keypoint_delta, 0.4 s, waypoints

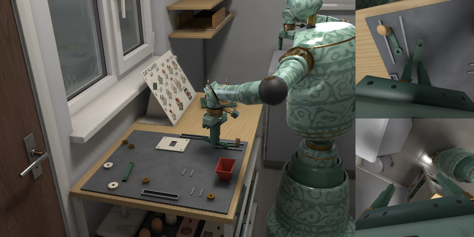R 618 563 2068, -1 100 0, 45 0 -89, 110. L 119 716 1293, 0 100 0, -64 0 -77, 15. Base. Camera 772, -2 43 90, 100 5 0

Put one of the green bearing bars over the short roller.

R500500501 L514460636514500509490500490 B500500500
